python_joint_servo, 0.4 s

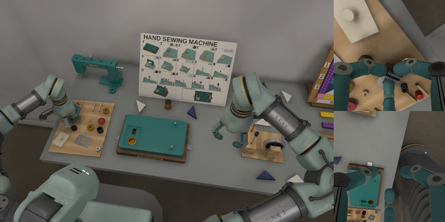R joints 114 62 -93 114 -118 128 28, 411 -328 290, 0 0 -100, -94 34 0, 41, tips 0 -29 147, 25 15 146, -25 15 146. L joints 63 47 -67 85 -145 111 79, 537 331 26, 0 1 -100, 16 99 1, 14, tips 0 16 132, 11 -6 131, -13 -9 132. Torso joints 408. Base. Camera -35 -185 1047, 56 8 -83, 15 -99 1
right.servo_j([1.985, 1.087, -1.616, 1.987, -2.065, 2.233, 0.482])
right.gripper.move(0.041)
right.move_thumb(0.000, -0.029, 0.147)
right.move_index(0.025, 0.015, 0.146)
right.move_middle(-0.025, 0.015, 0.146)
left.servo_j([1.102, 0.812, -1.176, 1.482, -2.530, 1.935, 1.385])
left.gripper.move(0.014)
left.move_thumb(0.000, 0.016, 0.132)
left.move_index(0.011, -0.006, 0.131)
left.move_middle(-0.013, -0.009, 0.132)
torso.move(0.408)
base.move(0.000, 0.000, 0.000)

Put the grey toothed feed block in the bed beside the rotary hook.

right.gripper.move(0.042)
right.move_thumb(0.000, -0.028, 0.146)
right.move_index(0.025, 0.015, 0.147)
right.move_middle(-0.025, 0.015, 0.147)
left.servo_j([1.169, 0.749, -1.213, 1.594, -2.550, 2.029, 1.442])
left.gripper.move(0.000)
left.move_thumb(0.000, 0.012, 0.130)
left.move_index(0.010, -0.005, 0.130)
left.move_middle(-0.008, -0.004, 0.128)
